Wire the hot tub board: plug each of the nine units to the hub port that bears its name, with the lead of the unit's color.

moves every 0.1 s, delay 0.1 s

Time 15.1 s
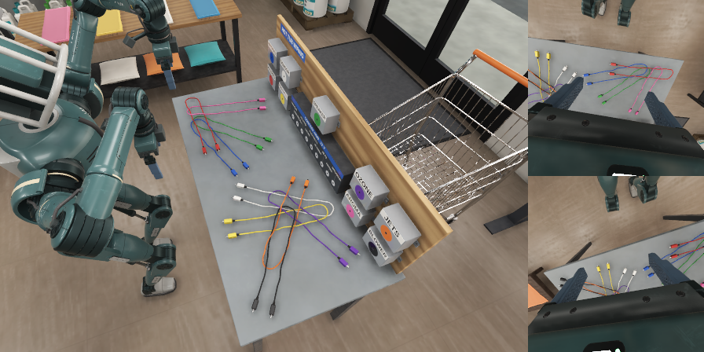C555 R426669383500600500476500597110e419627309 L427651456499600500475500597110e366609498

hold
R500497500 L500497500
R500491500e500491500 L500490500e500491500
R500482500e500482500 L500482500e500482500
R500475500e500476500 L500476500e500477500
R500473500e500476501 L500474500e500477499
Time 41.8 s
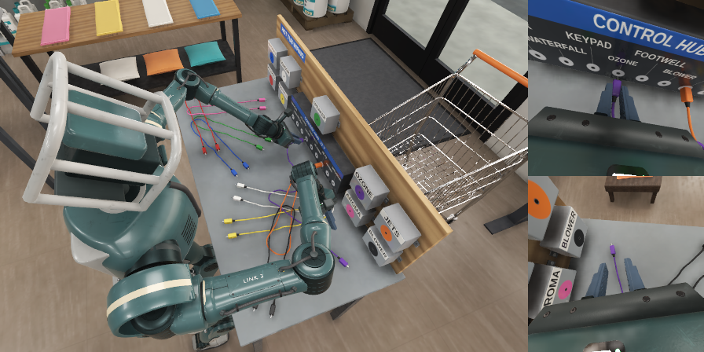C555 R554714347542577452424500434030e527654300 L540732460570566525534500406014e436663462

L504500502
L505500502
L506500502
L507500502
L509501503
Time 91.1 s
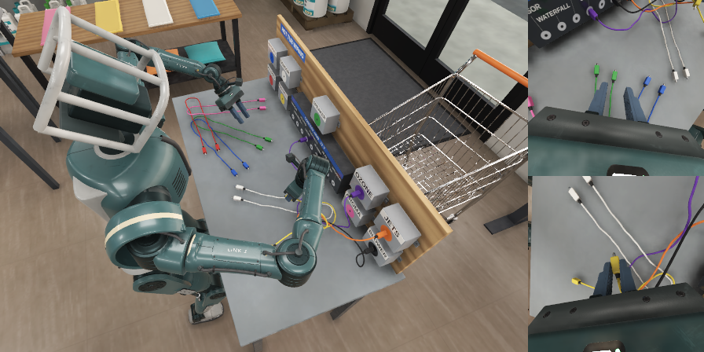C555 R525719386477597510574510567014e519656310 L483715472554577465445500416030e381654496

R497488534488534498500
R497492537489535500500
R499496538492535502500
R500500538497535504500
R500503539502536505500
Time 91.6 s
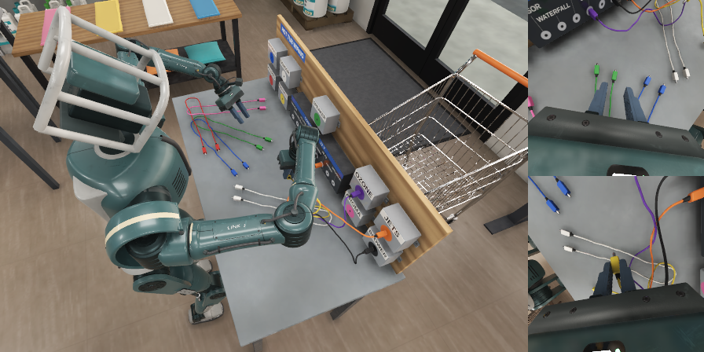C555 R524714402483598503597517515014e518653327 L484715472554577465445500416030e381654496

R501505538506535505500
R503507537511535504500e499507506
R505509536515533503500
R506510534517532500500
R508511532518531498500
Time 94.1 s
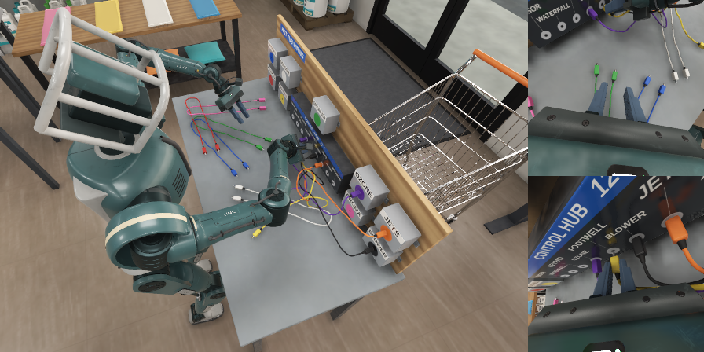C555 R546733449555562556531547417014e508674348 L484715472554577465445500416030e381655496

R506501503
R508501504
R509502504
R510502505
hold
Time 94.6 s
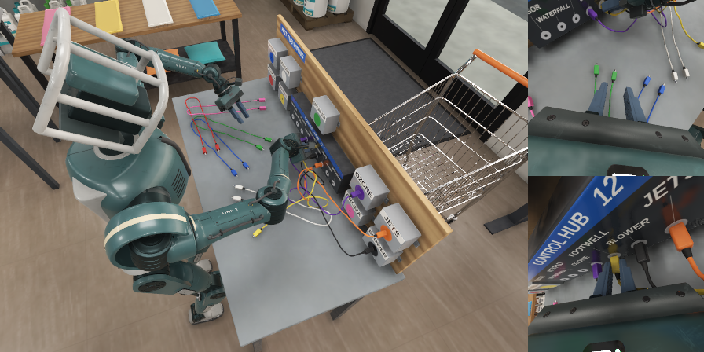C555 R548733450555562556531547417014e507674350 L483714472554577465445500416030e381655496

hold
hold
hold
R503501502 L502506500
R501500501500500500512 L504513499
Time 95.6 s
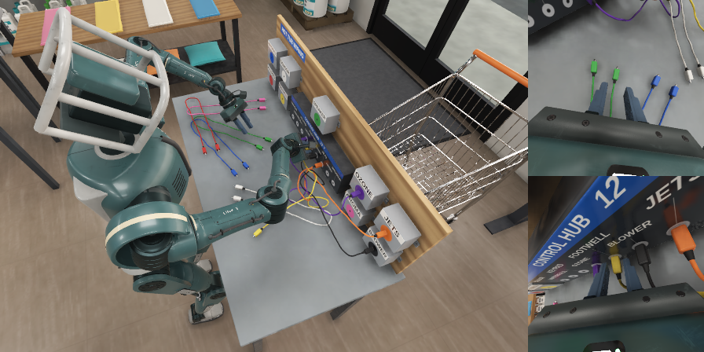C555 R548733451555562556531547417026e507674350 L488732469553577465445500416030e393654498

R499499500500500500506 L504516497
R496495497 L502507499
R493490492
R486481483499498500500
R478474473497496499500e519477469 L500499500
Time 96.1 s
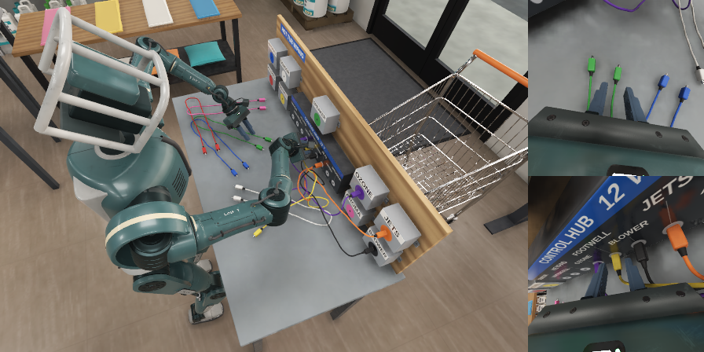C555 R545729447555562556532546417032e510672345 L489736468553577465445500416030e396655499

R476470461495493498500e521471459
R478473451494491498500e519471452
R483478443493490498500e516471444 Le498503499
R487483438492489498500e511471440
R492487435492489498500e505475438
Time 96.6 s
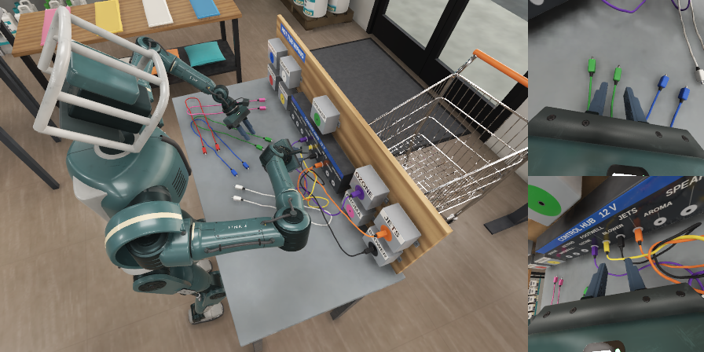C555 R535716422548566557545537419032e519657319 L489736468553577465445500416030e396656499

R496489434492489498500e498476436
R499491433493489497500e492478436
R501493432493489497500e485478433
R502495433493489497500e479480435
R503496433492489496500e473482437
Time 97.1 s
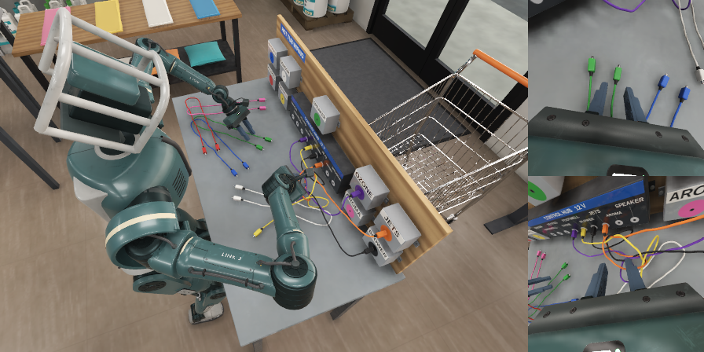C555 R534712387541571557562525425032e514646286 L489736468554577465445500416030e395656499

R505497433493489496500
R506499431493489496500e458503435
R506499432493489496500e453515440
R507501431493489496500e448519445
R508500433494489495500e446515454
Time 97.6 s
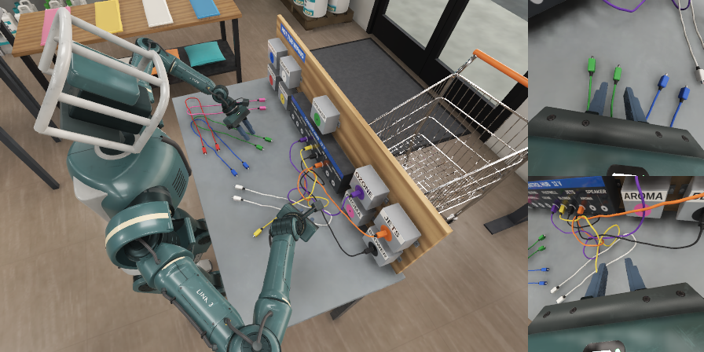C555 R536710353535575556577511437032e491648254 L489736468554577465445500416030e396656499

R508501435494490495500
R508501440495490496500
R507502448496491496500
R506501464497494497500
R503501479498497498500
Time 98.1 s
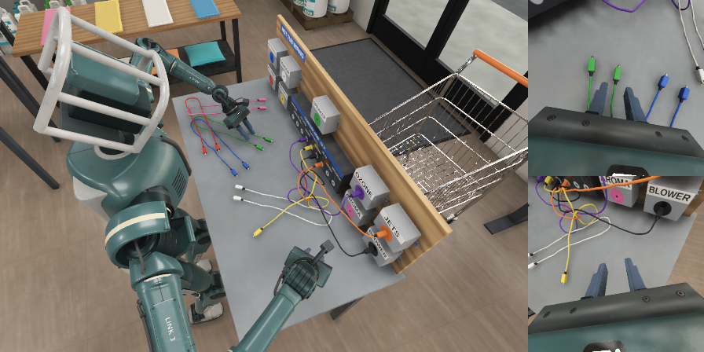C555 R539711325533576556586501448032e470655241 L489736468554577465445500416030e396656499

R502500492499498499500
R501500497
hold
hold
L507506495
L514513490
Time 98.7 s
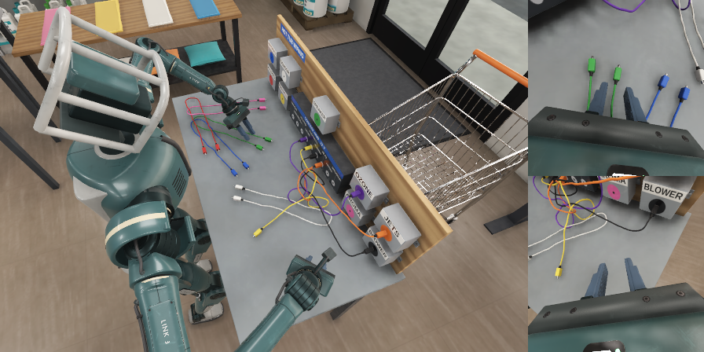C555 R540711323532576556587500450032e469656241 L489736468554577465445500416030e397656499

L520520486
L520523486500501499500
L515519489
L508511495500500500470
L503505499
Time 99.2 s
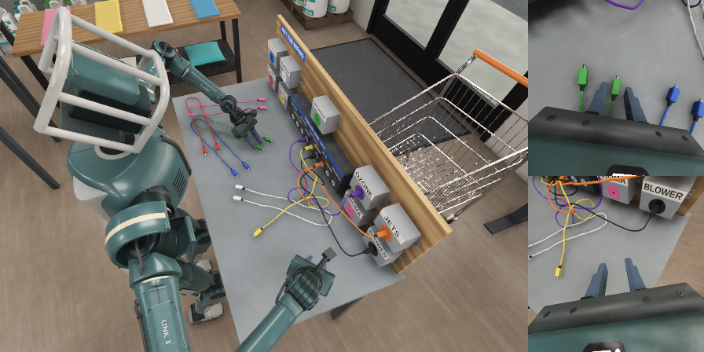C555 R540711323532576556587500450032e469656241 L497745462554576464444500417030e409659499

hold
L500500500
L500499500
L500493499500499500500
L501485497500497500500
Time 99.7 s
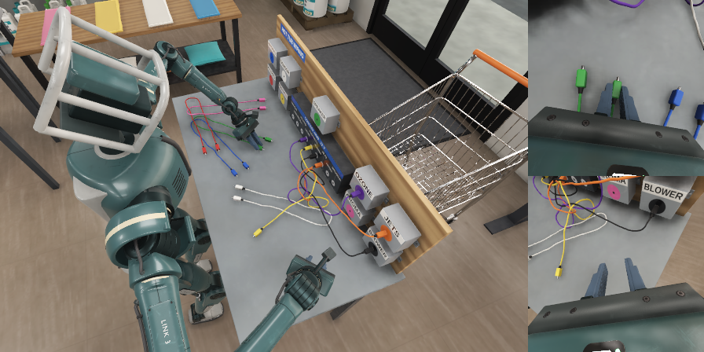C555 R540711323532576556587500450032e469656241 L498746462554577464445500417014e410659499

L504472492500494500500e492490501
L509460487500491500500e490492501
L516455480500488500500e496498500
L523457474500486500500e511500499
L530461466500484500500
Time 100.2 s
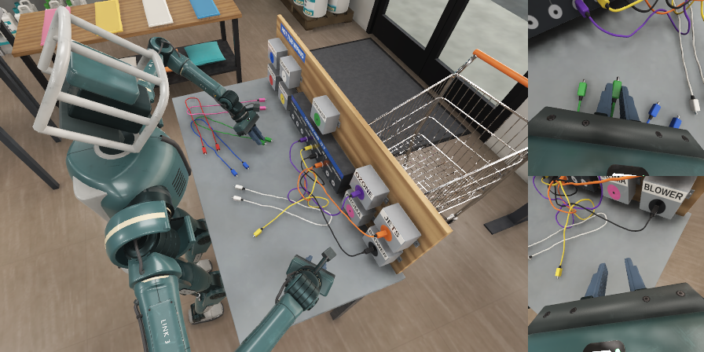C555 R540711323532576556587500450032e469656241 L503729455558577473457500410014e410656499

L537465460500483500500
L542472456499482500500
L545477453499481500500
L547485453499482500500e572501468
L548491453500482499500e572501458
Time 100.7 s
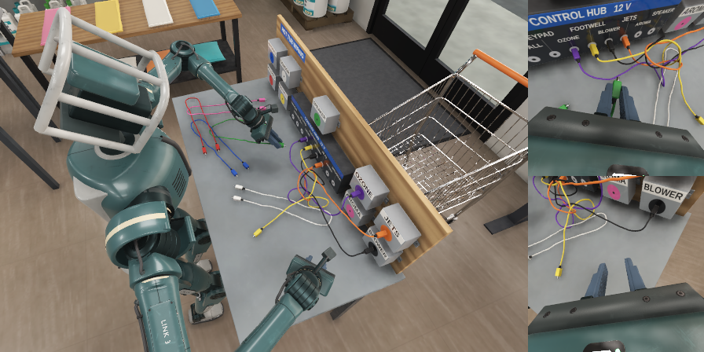C555 R540711323532576556586500450032e469656241 L523713434563577492487500401014e441656489

L548498454500482499500e567501450
L549506454499482500500e562504442
L548517458499483500500e552510439
L545528463500483500500
L538536472500485500500
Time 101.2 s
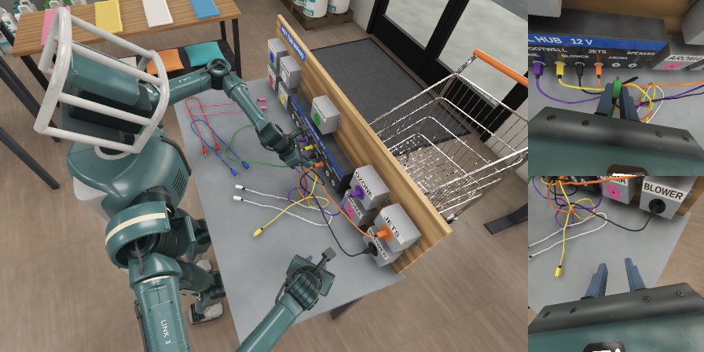C555 R540711323532576556586500450032e469656241 L548716411563577512518500402014e470660459

L530540481500488500500
L519535491500492499500
L511526497
L504514501500499500500
L501507501
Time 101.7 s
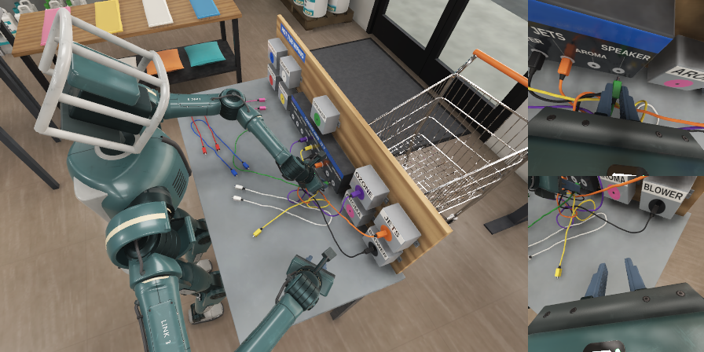C555 R540711323532576556587500450032e469656241 L560732403561576522534500406014e476670443

L500502501
hold
hold
hold
hold
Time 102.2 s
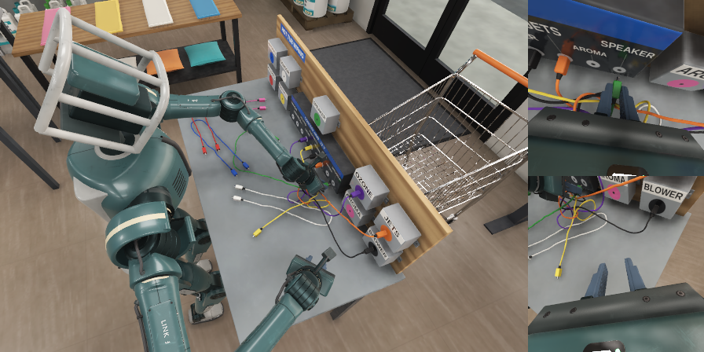C555 R540711323532576556587500450032e469656241 L560733404561577522534500406014e476670443

hold
hold
hold
hold
hold
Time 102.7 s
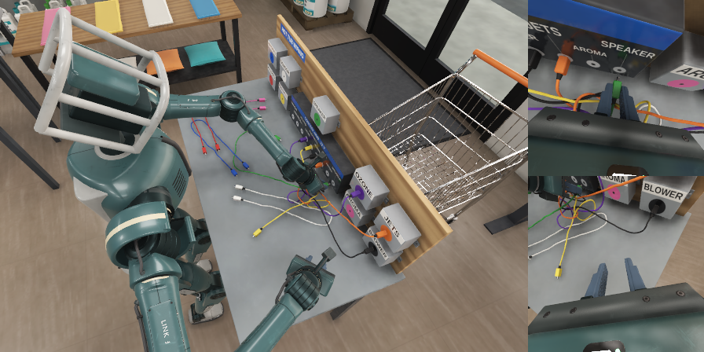C555 R540711323532576556587500450032e469656241 L560733404561577522534500406014e476670443

hold
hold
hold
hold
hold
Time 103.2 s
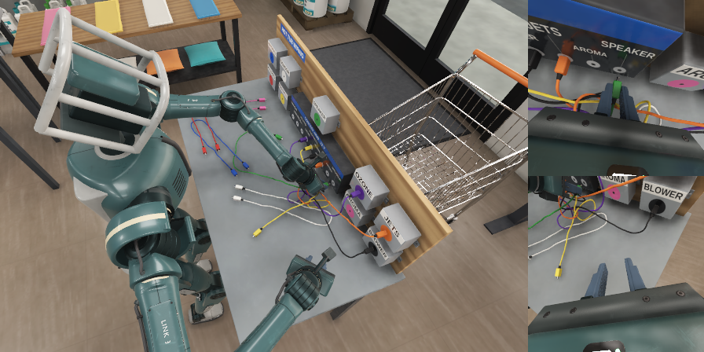C555 R540711323532576556587500450032e469656241 L560733404561577522534500406014e476670443

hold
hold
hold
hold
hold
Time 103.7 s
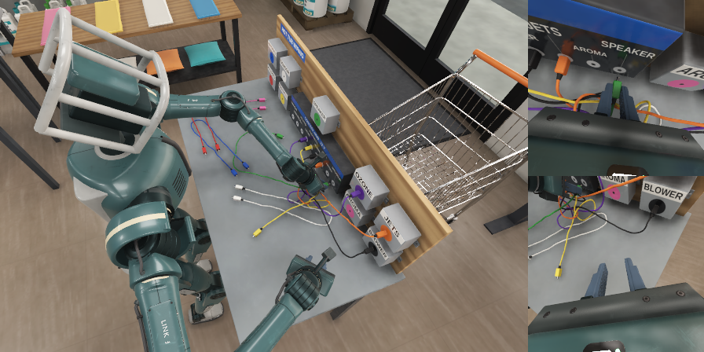C555 R540711323532576556587500450032e469656241 L560733404561577522534500406014e476670443

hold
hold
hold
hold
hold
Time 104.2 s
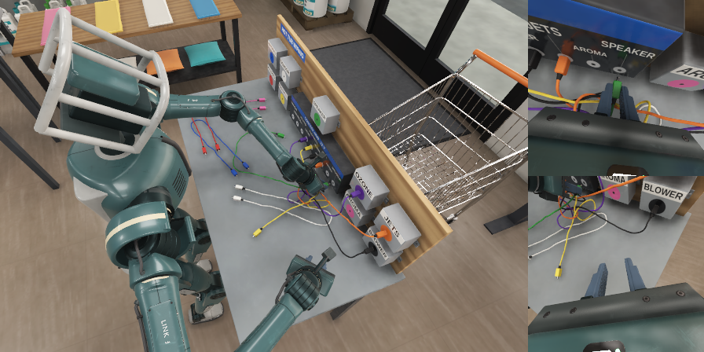C555 R540711323532576556587500450032e469656241 L560733404561577522534500406014e476670443

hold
L503501501
L506501501500499500500
L507501502
L507500502
L507500502
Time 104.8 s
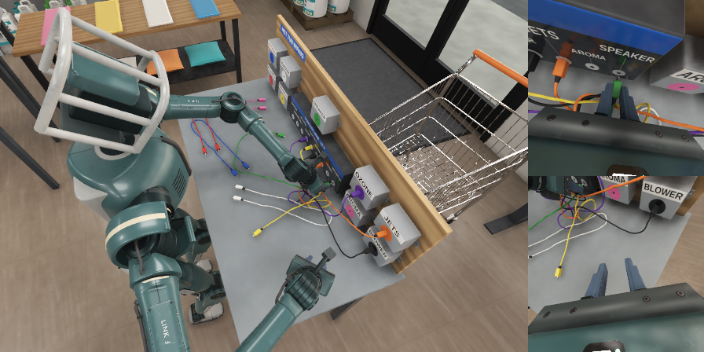C555 R540711323532576556587500450032e469656241 L562733404560577522535500406014e476670441

L506501502
L507501503
L508501504
L511502504
L511502504
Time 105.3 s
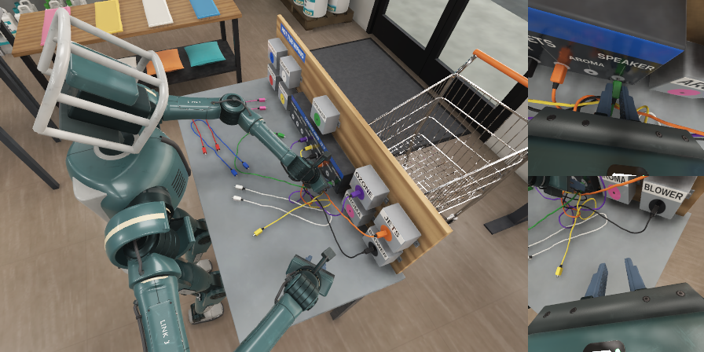C555 R540710323532576556587500450032e468656241 L564733405559577522535500406014e476671439

hold
L509502503
hold
hold
hold
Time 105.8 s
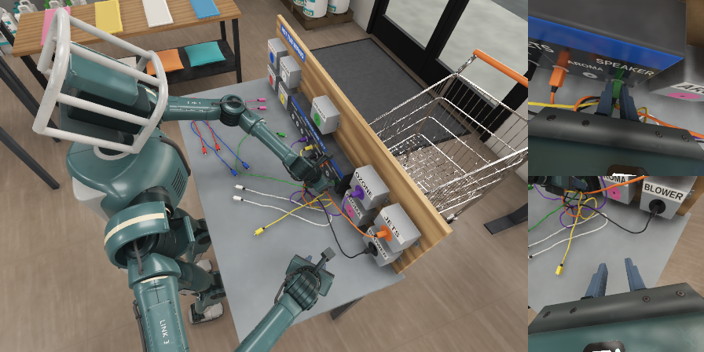C555 R539710323533576556587500450032e469656241 L565733405559577523535501406014e477671438

hold
hold
hold
L504501501
L501500500500500499512
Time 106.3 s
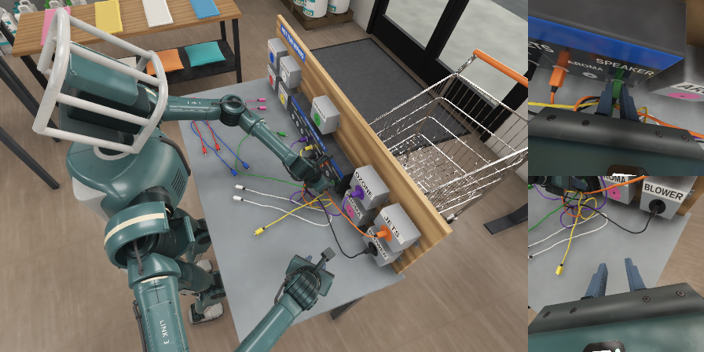C555 R540710323532576556587500450032e468656241 L565733405559577523535501406014e477671439

L500500500
hold
hold
L499500500500500499504
L496497500
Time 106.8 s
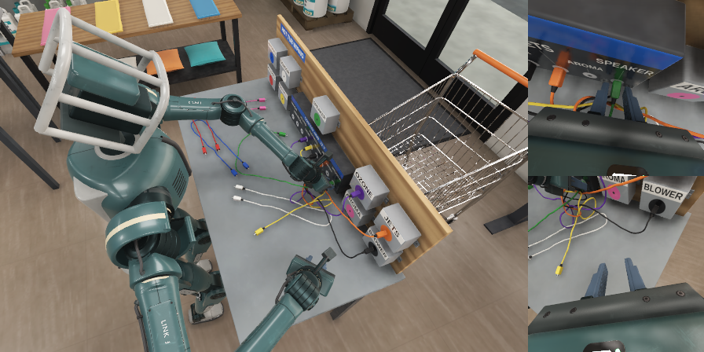C555 R540711323532576556587500450032e469656241 L565733405560576523535500406030e476671439

L491493501500501500500
L481488509500503500500
L472487519500506500500
L467489534500509500500e478484556
L465493545500511501500
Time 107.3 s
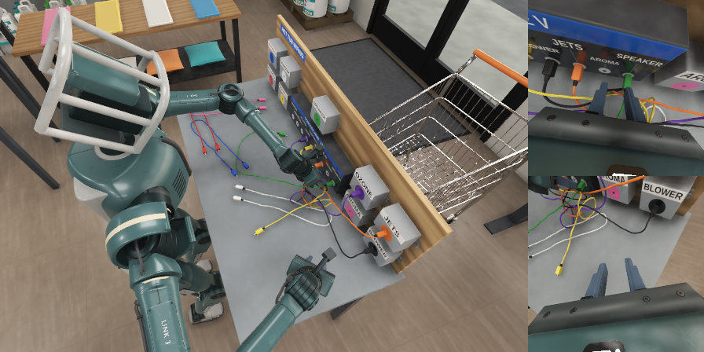C555 R540711323532576556587500450032e468656241 L554728413562576518528500404030e471666456

L467495552500512501500
L470498556500514500500
L473499557500514500500e453489549
L473501559500514500500e449487544
L474501557500513500500e452486535
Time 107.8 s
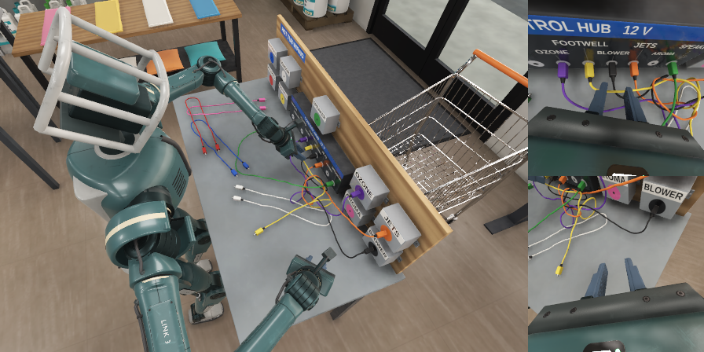C555 R540711323532576556587500450032e469656241 L539727441565576503504500400030e448660484

L474502558500513500500
L475503556500513500500
L475505557500513500500
L476506551501513500500
L478507546501512500500
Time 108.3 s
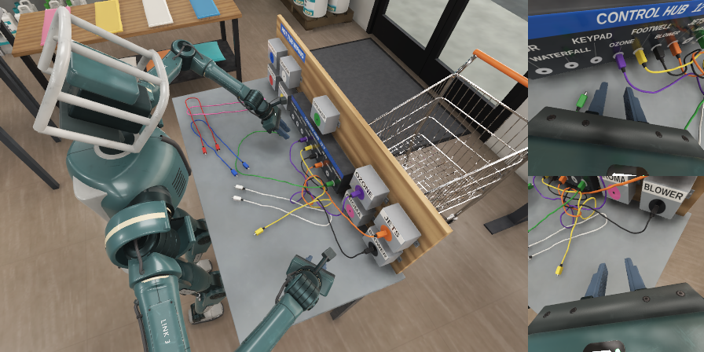C555 R540711323532576556587500450032e469656241 L527729468564576489484500401030e429655494

L478510539501510500500
L475514535500510500500
L476515526500509500500
L483512514500506500500
L491508505
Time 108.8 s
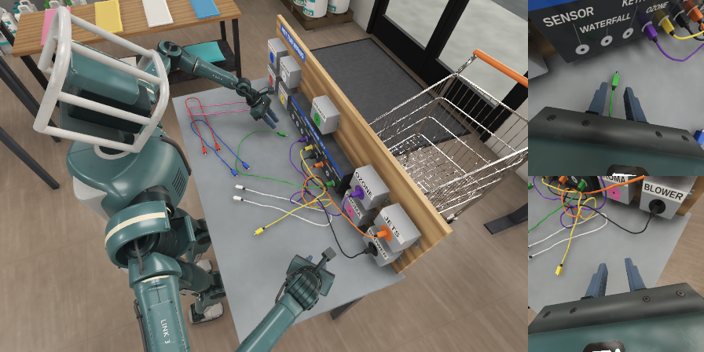C555 R540711323532576556587500450032e469656241 L515734485561576479467500405030e415658498

hold
hold
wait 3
L500500499500501500500
hold
hold
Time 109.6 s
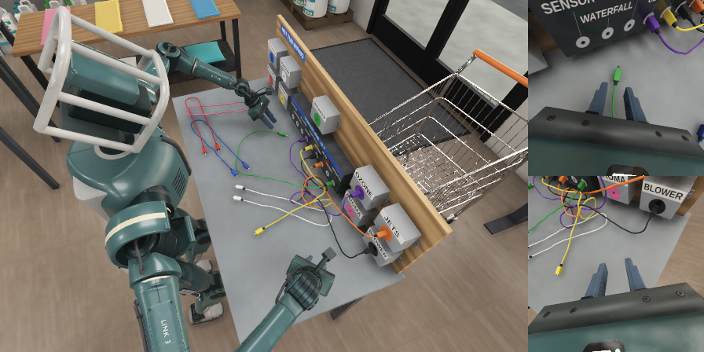C555 R540711323532576556587500450032e469656241 L514736486561576478465500406030e414660498

hold
L508506497
L516514494
L522521491
L523524492
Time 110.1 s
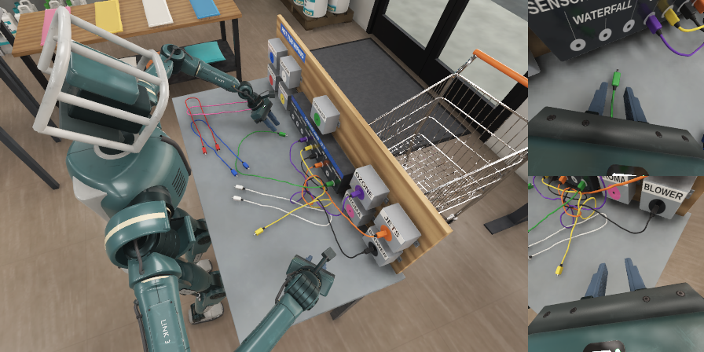C555 R540711323532576556587500450032e469656241 L518740484561576477465500406030e417661497

L517520494500499500500
L509512497501499500470
L503504499
L501501500500500500500
hold
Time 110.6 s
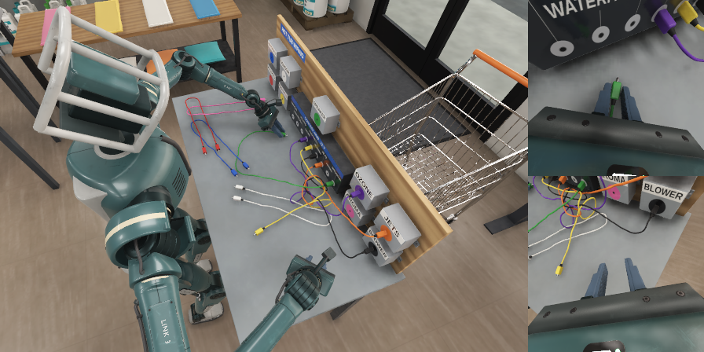C555 R540711323532576556587500450032e469656241 L524746482561576478466500406014e426666494

hold
hold
L500499500
L500494500
L500485499500499500500
L499470497500496500500e495475505
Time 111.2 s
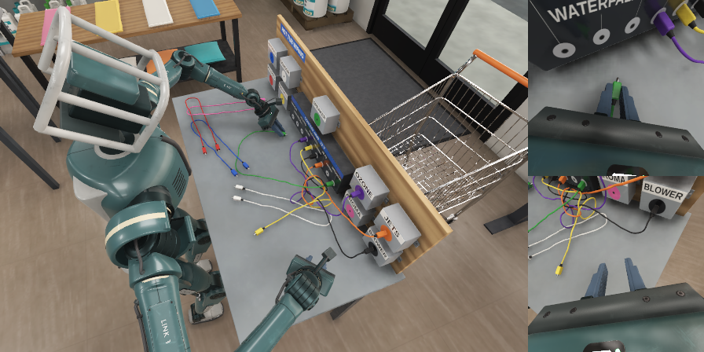C555 R540711323532576556587500450032e469656241 L524744482561576478466500406014e426664495

Re499502500 L499456495500492500500e494463505
L499449490500489500500e493460503
L499450485500487501500e489470503
L499450478499484501500
L501449471499481500500
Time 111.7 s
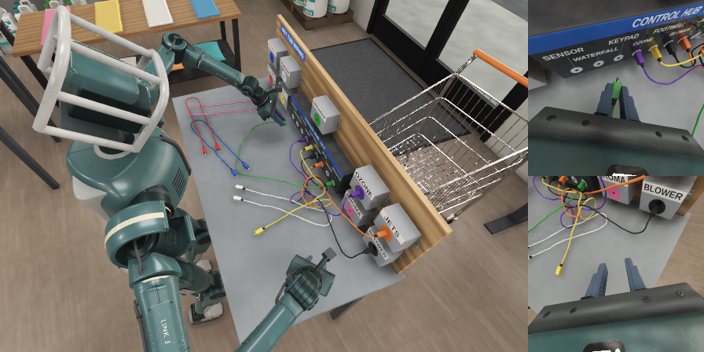C555 R540710323532576556587500450032e469655241 L524719475563577491486500401014e421648497

L504451462500480500500
L508454455500480500500
R500500500 L515461454499480500500e540480483
L525470457499481500500e551480475
L533479466500483500500e553483470
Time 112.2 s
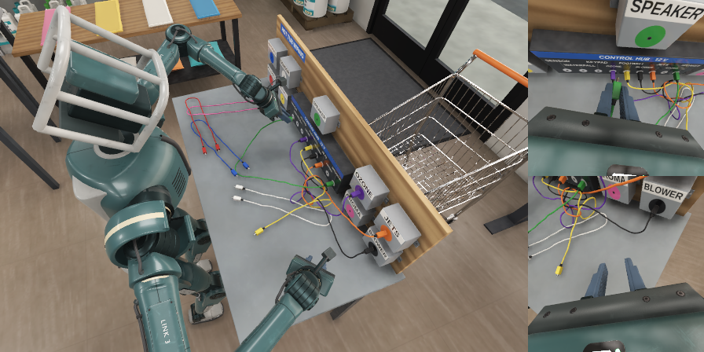C555 R540711323532576556587500450032e469656241 L530697454563577513520500402014e436639490

L538488478500486500500
L533495491499491500500
L522499499
L511500502
L504500501
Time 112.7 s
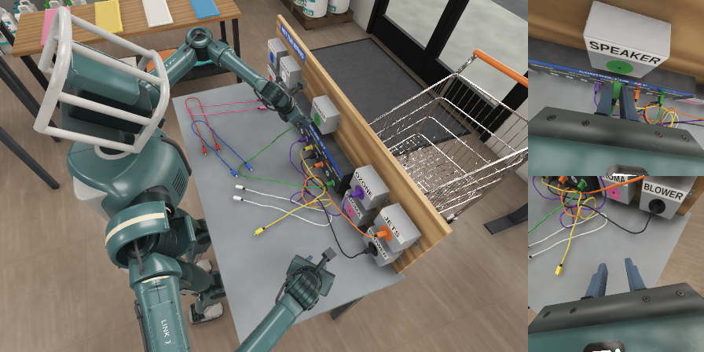C555 R540711323532576556587500450032e469656241 L543694448560577522534500406014e451637480

hold
hold
hold
hold
hold
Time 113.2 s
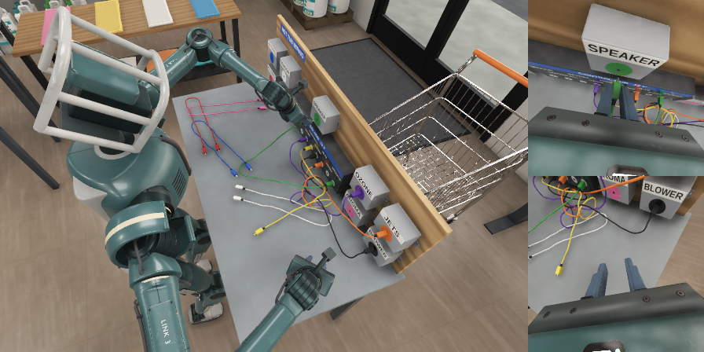C555 R540711323532576556587500450032e469656241 L544694449561577521533500406014e451637480

L500500501
hold
hold
hold
L503500501500499500500
L507501503
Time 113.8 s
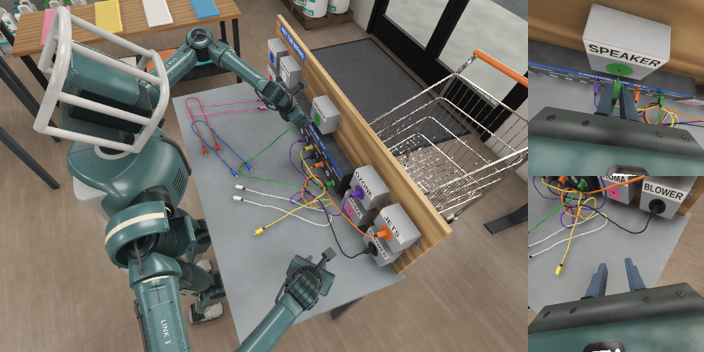C555 R540711323532576556587500450032e469656241 L544694449560577522534500406014e451637480

L508501503
L507500502
L506500501
L506500502
L507501503
